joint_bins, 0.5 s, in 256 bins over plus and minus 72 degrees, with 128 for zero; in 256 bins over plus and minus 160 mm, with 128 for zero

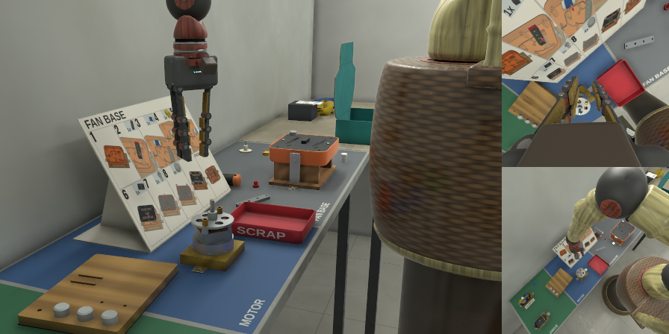R joints -25 22 40 93 -2 24 54, 502 213 181, 0 -1 -100, -46 -89 1, 30. Torso joints 413. Base. Camera -88 995 414, 49 -83 -27, -86 -51 0

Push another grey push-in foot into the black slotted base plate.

108 138 122 115 128 137 148 58 128 128 128 128
